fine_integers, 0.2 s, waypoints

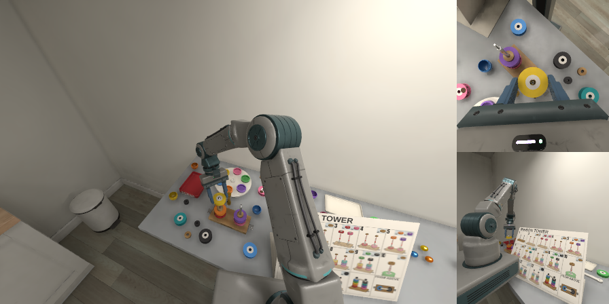R 431 259 148, -38 -26 -89, -57 82 0, 57. Base. Camera 7 162 779, 75 10 -65, 13 -99 0
43098,25919,14793,8009,-25543,1968,5672,0,0,0

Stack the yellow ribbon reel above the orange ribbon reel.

43104,25935,13480,8010,-25543,1968,4674,1,0,-4
